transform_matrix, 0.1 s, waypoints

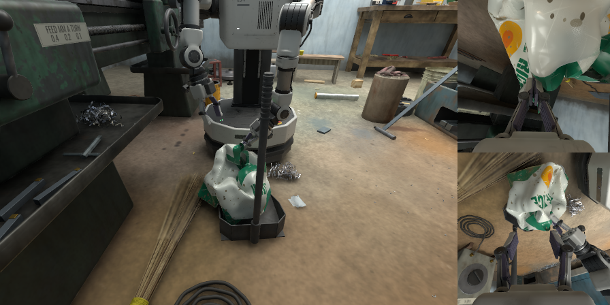R 530 -136 416, 3 31 -95, -87 48 13, 60. L 488 -27 267, 27 -68 -68, 76 58 -28, 1. Camera 1303 -1 733, -85 -8 -52, -10 100 0
right matrix: -0.500 -0.866 0.026 0.530 -0.820 0.483 0.307 -0.136 -0.278 0.132 -0.952 0.416; gripper: 0.060
left matrix: -0.586 0.763 0.272 0.488 0.445 0.584 -0.679 -0.027 -0.677 -0.277 -0.682 0.267; gripper: 0.001

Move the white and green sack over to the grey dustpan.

right matrix: -0.502 -0.865 0.026 0.530 -0.818 0.484 0.309 -0.137 -0.280 0.134 -0.951 0.416
left matrix: -0.584 0.764 0.274 0.488 0.446 0.584 -0.678 -0.026 -0.678 -0.274 -0.682 0.268; gripper: 0.042
